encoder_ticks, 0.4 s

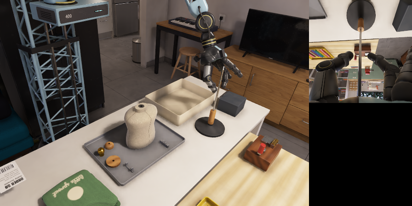R joints -23 57 -17 88 -10 11 -43, 931 141 242, 46 -16 -87, 34 94 1, 40, tips 0 -33 176, 30 124 157, 0 30 178, -30 125 157. Torso joints 753. Camera 1141 -762 717, -43 71 -55, 84 54 4
1782,2697,1857,3051,1940,2173,1554,40,0,-33,176,30,124,157,0,30,178,-30,125,157,753

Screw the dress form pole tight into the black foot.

1689,2818,1746,3063,1950,2003,1636,40,0,-33,176,30,124,157,0,31,178,-30,124,157,753
